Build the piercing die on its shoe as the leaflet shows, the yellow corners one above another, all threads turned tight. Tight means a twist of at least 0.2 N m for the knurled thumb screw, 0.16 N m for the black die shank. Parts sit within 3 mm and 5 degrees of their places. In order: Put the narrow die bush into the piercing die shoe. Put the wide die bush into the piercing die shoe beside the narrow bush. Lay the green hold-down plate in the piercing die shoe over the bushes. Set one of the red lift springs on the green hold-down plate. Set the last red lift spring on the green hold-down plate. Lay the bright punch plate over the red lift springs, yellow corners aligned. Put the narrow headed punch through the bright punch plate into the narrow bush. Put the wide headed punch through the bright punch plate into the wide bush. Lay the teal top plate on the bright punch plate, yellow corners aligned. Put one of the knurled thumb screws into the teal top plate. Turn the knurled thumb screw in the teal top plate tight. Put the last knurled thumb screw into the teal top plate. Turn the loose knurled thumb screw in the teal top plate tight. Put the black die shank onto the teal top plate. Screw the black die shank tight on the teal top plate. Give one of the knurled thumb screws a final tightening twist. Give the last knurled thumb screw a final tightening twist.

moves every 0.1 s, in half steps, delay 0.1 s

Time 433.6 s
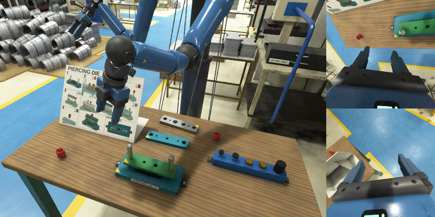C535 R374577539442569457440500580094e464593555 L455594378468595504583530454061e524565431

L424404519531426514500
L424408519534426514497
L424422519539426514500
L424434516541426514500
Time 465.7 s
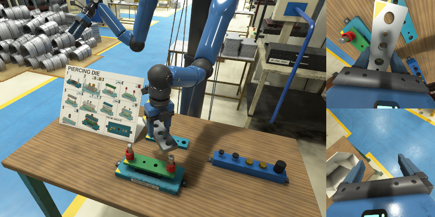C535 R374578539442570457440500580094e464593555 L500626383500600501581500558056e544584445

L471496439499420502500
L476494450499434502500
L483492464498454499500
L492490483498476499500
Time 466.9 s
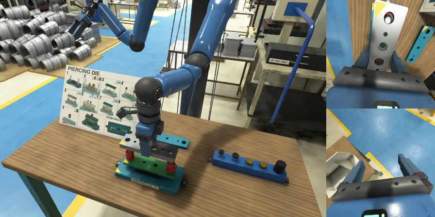C535 R374578539442570457440500580094e464593555 L493627369500600500532500595056e538576435

hold
hold
hold
L503490502
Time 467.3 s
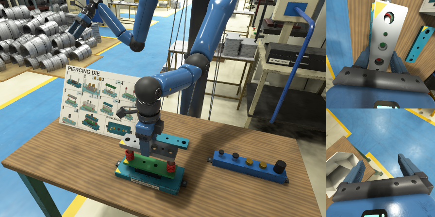C535 R374578539442570457440500580094e464593555 L493627369500600500532500595056e538577435

L505494503
L505498503500498500500
L505498503
L503498502
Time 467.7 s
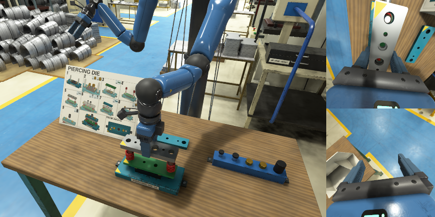C535 R374578539442570457440500580094e464593555 L494629369500600500531500595056e539577435

L503500502
L502500501
L501498503
L501498503
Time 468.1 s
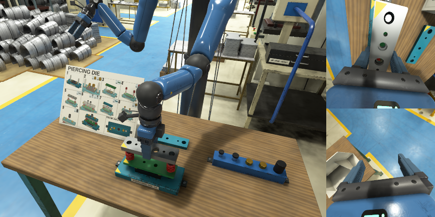C535 R374578539442570457440500580094e464593555 L494631369500600500531500595056e539577436

L501500503
L501500503
L501498503
L501498503
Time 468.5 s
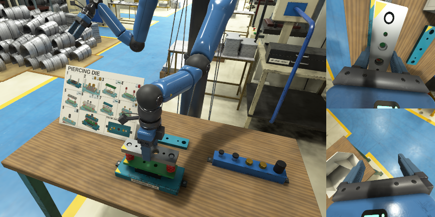C535 R374578539442570457440500580094e464593555 L494634369500600500531500595056e539577436

L501500503
L501500503
L501500503
L501498503
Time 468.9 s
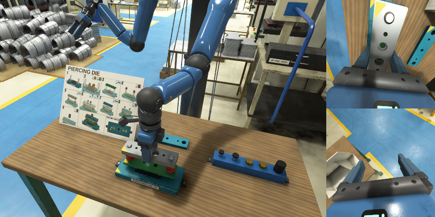C535 R374578539442570457440500580094e464593555 L494636369500600500531500595056e539577436

L501498503
L501504503498500499511
hold
L502500504
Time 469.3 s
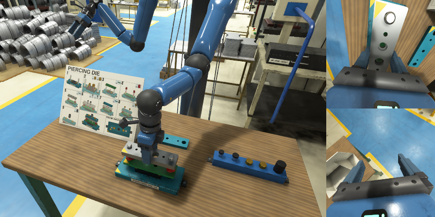C535 R374577539442569457440500580094e464593555 L494637369500600499531501595056e539577436

L502500501500500500500
hold
hold
hold
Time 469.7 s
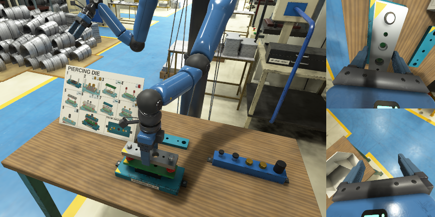C535 R374578539442569457440500580094e464593555 L494637369500600499531501595067e539577436

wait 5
L500500500
hold
hold
L509472501499498502500
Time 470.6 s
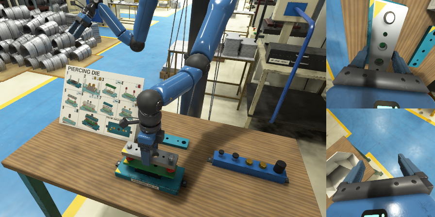C535 R374578539442569457440500580094e464593555 L494638369500600500531500595067e539577436

L521446505497494505492
L550450512494482513500
L580462518490472522486
L598474523489466527500
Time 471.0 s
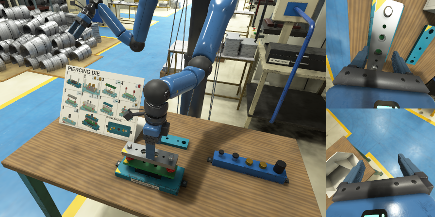C535 R374578539442570457440500580094e464593555 L502628371493600495522506597067e549585444

L606486526490464529486
L607494524491464530500
L605496523493466532496
L604500525495466533500
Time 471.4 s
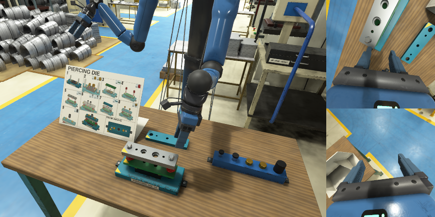C535 R374577539442569457440500580094e464593555 L525625376473595483492516598045e565594462

L604504525496466534497
L602512524498468535500
L601522523501470534500
L596534522502472533500
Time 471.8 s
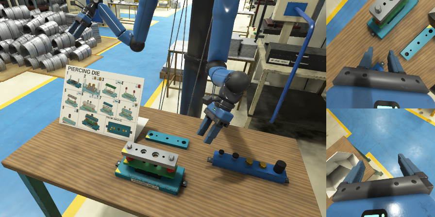C535 R374578539442569457440500580094e464593555 L548627382454584471464512593042e570596478

L589542519500476532500
L569542516502482526500
L548534511503488517500
L525518505502494508500
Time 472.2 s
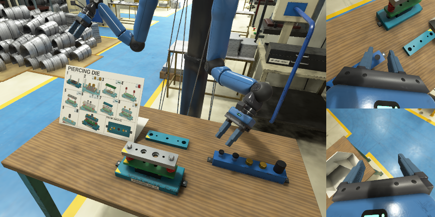C535 R374578539442569457440500580094e464593555 L566635386442573464448501585042e570596482

hold
hold
hold
hold
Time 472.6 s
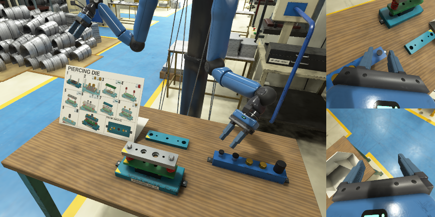C535 R374578539442569457440500580094e464593555 L567637386441572463447500584042e570596482

L486522493501498498495
L476542486501498498491
L479544488
L487536491
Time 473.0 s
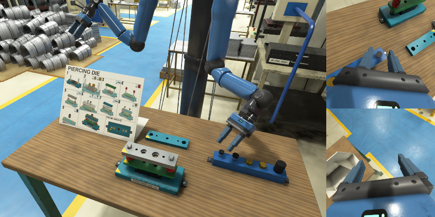C535 R374578539442569457440500580094e464593555 L564642385442572463446500584037e570596481

L495522497
hold
hold
L500498500498500499467
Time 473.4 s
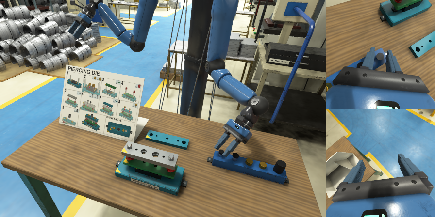C535 R374578539442569457440500580094e464593555 L563646384442572463446500584033e570596481

hold
hold
L500500500
hold
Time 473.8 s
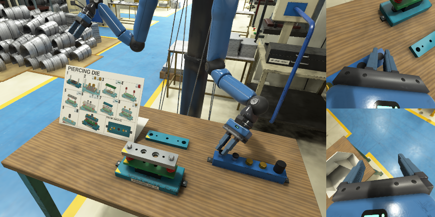C535 R374578539442569457440500580094e464593555 L563646384442572462446501584020e570596481

hold
L500474500
L500448500
L496436499
L487432498
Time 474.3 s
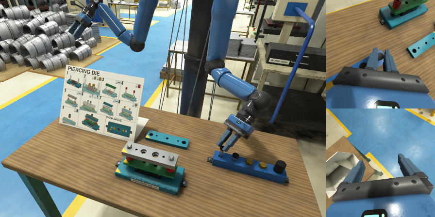C535 R374578539442569457440500580094e464593555 L563637384443573462446501584020e570596481

L463434494
L437438489
L416442484
L405446483501500503500
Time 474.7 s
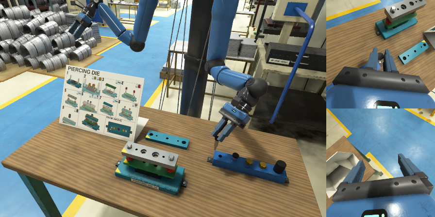C535 R374578539442569457440500580094e464593555 L550623381443573462446501584020e570596481

L398452483
L394460481
L390470480499502502500
L387480481
